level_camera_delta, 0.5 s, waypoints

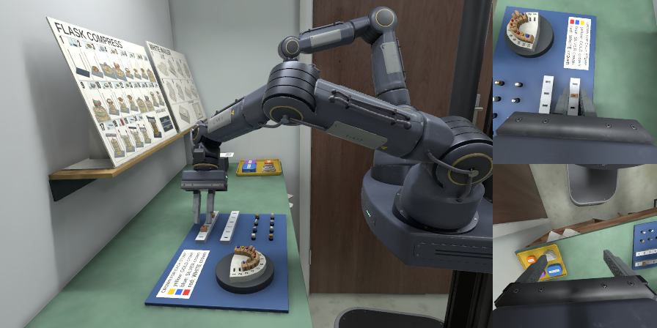R 150 109 1000, 0 100 0, -23 0 -97, 110. L -125 315 633, -6 86 -50, -99 0 12, 20. Camera 368, -1 27 96, 100 5 0

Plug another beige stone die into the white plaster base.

R500500500500500500500 L500513499501500500480
